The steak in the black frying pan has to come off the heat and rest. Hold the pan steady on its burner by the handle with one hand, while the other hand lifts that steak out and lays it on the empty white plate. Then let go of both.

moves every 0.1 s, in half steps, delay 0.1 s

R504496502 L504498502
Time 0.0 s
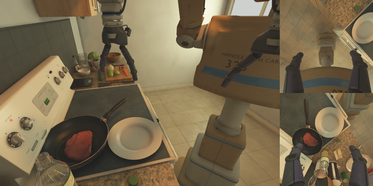C531 R482545360500600500585500447126t500426646i500574647e537468375 L580544329500600500415500553126t500575646i500426647e640463324

R504500502 L504500502
R504508502e496516498 L504510502e496514498
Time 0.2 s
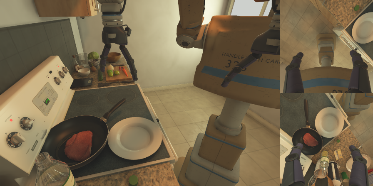C531 R482545360500600500585500447126t500426646i500574647e537468375 L580545329500600500415500553126t500575646i500426647e640464324

R504520502e496528498 L504522500e496528496
R504532500e494540499 L504532500e496540496
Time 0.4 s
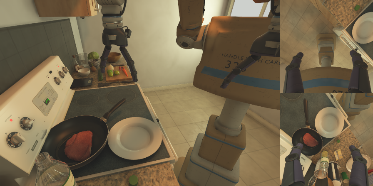C531 R482547360500600500585500447126t500426646i500574647e537471375 L580547329500600500415500553126t500575646i500426647e639466323

R504540500e496546496 L504540502e496544496
R504548502e495550492 L504548502e493548495
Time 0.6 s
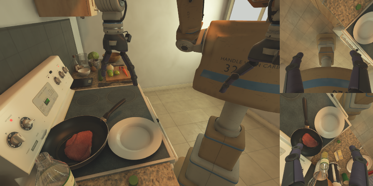C531 R482552360500600500585500447126t500426646i500574647e537476374 L580552329500600500415500553126t500575646i500426647e639471323

R504546504e495550492 L504548502e493548493
R504540502e495546494 L504542502e496546496
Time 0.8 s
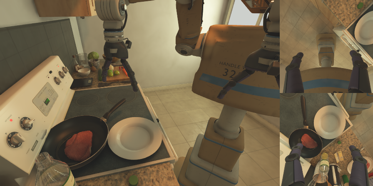C531 R482558360500600500585500447126t500426646i500574647e537481373 L580558329500600500415500553126t500575646i500426647e639476322

R504538502e496544498 L504538502e496542498
R504540502e496544498 L504538502e496544498
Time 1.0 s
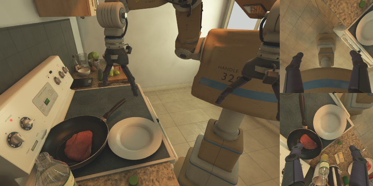C531 R482562360500600500585500447126t500426646i500574647e537486373 L580562329500600500415500553126t500575646i500426647e639481322

R504536502e494544499 L504538502e496544498
R502536502e494544499 L502538500e496544498
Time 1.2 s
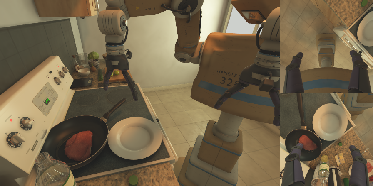C531 R482567360500600500585500447126t500426646i500574647e537491373 L580567329500600500415500553126t500575646i500426647e639485321

R502538502e496544496 L504540500e496544498
R504536502e496544498 L504538502e498542498
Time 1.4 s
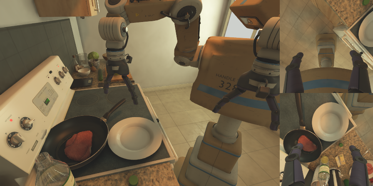C531 R482572360500600500585500447126t500426646i500574647e536495372 L580572329500600500415500553126t500575646i500426647e638490321

R504538502e496544498 L504536502e498544498
R504538502e496544498 L504538502e496544498
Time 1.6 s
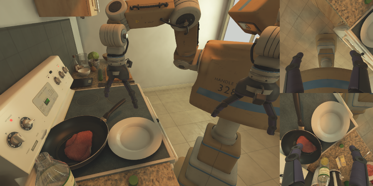C531 R482576360500600500585500447126t500426646i500574647e537500372 L580575329500600500415500553126t500575646i500426647e638494321

R504538500e496544496 L504540502e496544496
R504538500e496544496 L502538502e496544498
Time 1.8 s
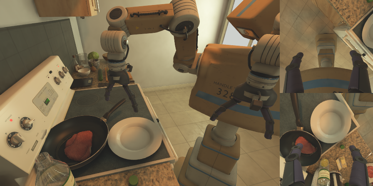C531 R482581360500600500585500447126t500426646i500574647e537504372 L580581329500600500415500553126t500575646i500426647e638499320

R504538502e496546496 L502538500e496544496
R502536502e496544496 L504538500e496544496
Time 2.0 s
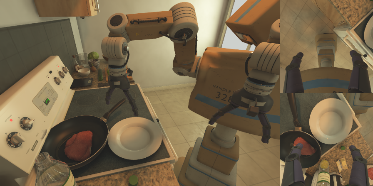C531 R482585360500600500585500447126t500426646i500574647e537509371 L580584329500600500415500553126t500575646i500426647e638504320

R502536502e496544496 L504538502e498542496
R504532502e496542498 L504534502e498542498
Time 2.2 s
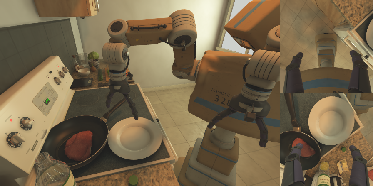C531 R482590360500600500585500447126t500426646i500574647e536514371 L580590329500600500415500553126t500575646i500426647e638508320

R504522502e494538503 L504522502e500538502
R504510502e494524501 L504510502e498522502
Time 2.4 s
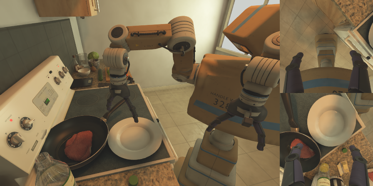C531 R482592360500600500585500447126t500426646i500574647e536518371 L580592329500600500415500553126t500575646i500426647e638512320

hold
hold
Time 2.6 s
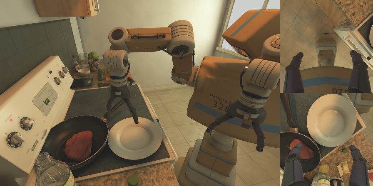C531 R482592360500600500585500447126t500426646i500574647e536519371 L580592329500600500415500553126t500575646i500426647e638513320

hold
R502498500
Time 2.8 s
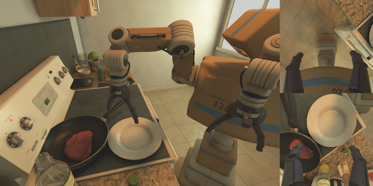C531 R482592360500600500585500447126t500426646i500574647e536519371 L580592329500600500415500553126t500575646i500426647e638513320

hold
R503498506500494500500t500512500i500488500
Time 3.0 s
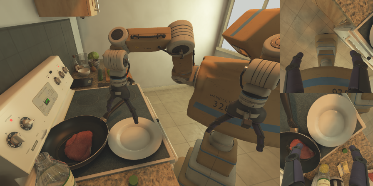C531 R482592360500600500585500448126t500426646i500573647e536519371 L580592329500600500415500553126t500575646i500426647e638513320

R501498512500482500500e497496506
R498500520500466500500t500510499i500490499e497492512
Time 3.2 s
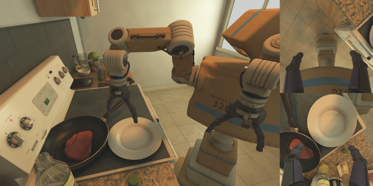C531 R481592361500600500588500452112t500435647i500564647e536518372 L580592329500600500415500553126t500575646i500426647e638513320

R497500530500450500500t500507499i500490499e498488516
R494500539500434500500t500506500i500489500e496484521
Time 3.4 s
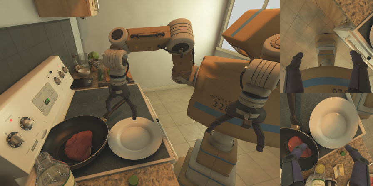C531 R480593365501600499597499475100t500441646i500557646e536517373 L580592329500600500415500553126t500575646i500426647e638513320

R493502547500422500500t500506500i500488500e494492515
R490502551500412502500t500506500i500488500e489498509
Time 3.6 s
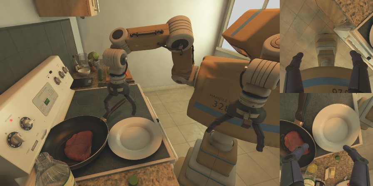C531 R479593369501600499600499498092t500444646i500552647e535515376 L580592329500600500415500553126t500575646i500426647e638513320

R490502551500410502500t500507500i500488500e487502506
R490502551502410502500t500508500i500488500e482506502
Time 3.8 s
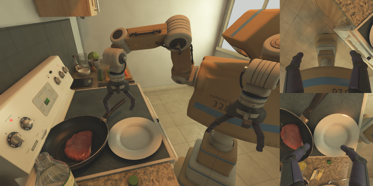C531 R477594376500600499592500538077t500449646i500543647e534515376 L580592329500600500415500553126t500575646i500426647e638513320

R490504553502408500500t500508500i500495500e481504506
R490502553502408500500t500508500i500495500e479504508
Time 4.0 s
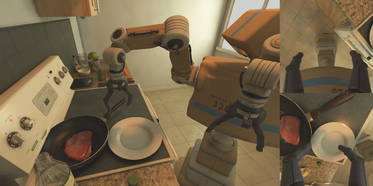C531 R476594380501600500579500561069t500453646i500539647e532515377 L580592329500600500415500553126t500575646i500426647e638513320

R492502553500410500500t500508500i500496500e477508507
R492502553500410498500t500508500e475504513
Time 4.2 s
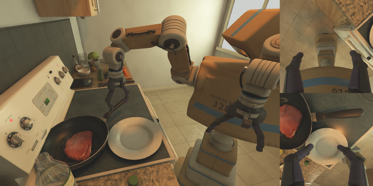C531 R475595386501600500555500584062t500458646i500537647e530516378 L580592329500600500415500553126t500575646i500426647e638513320

R490502551502410498500t500504500i500493499e471504513
R488502552502410498500t500514498i500478495e473504515
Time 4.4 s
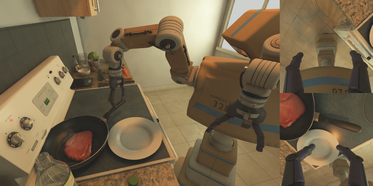C531 R473596393502600501516499599053t500463646i500532646e527516380 L580592329500600500415500553126t500575646i500426647e638513320

R490502551502408498500t500505499i500493499e472506517
R490502553500408498500t500499500i500507501e471510513
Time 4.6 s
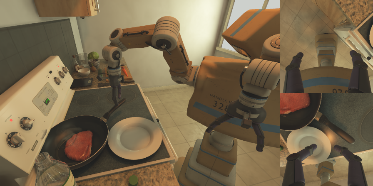C531 R472596397502600501490499600036t500470645i500522644e525516382 L580592329500600500415500553126t500575646i500426647e638513320

R490502553500410498500e472508517
R491502547502418498500t500497501e476506517
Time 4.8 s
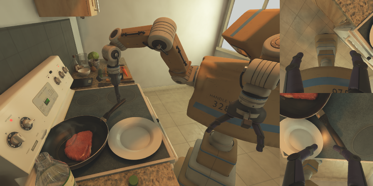C531 R470597403503600502458500591050t500465646i500532646e522517384 L580592329500600500415500553126t500575646i500426647e638513320

R492502541502426498500
R496500535502440498500
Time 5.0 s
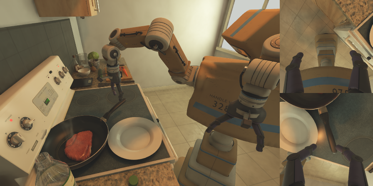C531 R469597408503600503430500572054t500465646i500535646e519518385 L580592329500600500415500553126t500575646i500426647e638513320

R499500524502460498500e489502511
R500498514500476500500e497494512
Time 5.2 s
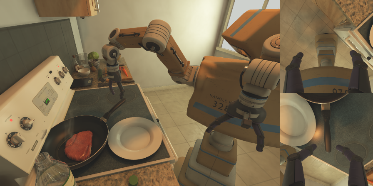C531 R468598410503600504423500563054t500465646i500535646e518518386 L580592329500600500415500553126t500575646i500426647e638513320

R503496506500490500500e499496506
hold
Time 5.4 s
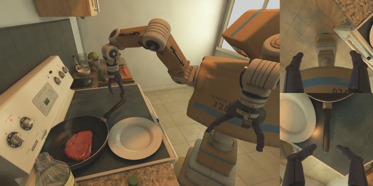C531 R468597411503600504420500560054t500465646i500535646e518517386 L580592329500600500415500553126t500575646i500426647e638513320

hold
hold
